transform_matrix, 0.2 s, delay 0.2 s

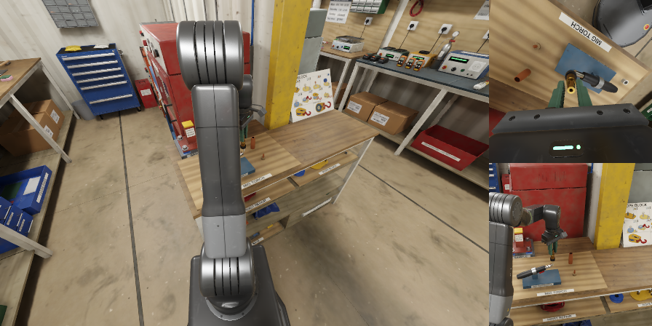R 567 -122 1057, 0 0 -100, -81 58 0, 21. Camera -87 -15 1524, 72 -12 -69, -17 -99 0
matrix: -0.583 -0.812 -0.002 0.567 -0.812 0.583 -0.002 -0.122 0.003 0.000 -1.000 1.057; gripper: 0.021

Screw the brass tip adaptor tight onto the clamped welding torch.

matrix: 0.283 -0.959 -0.002 0.567 -0.959 -0.283 -0.002 -0.122 0.002 0.003 -1.000 1.057
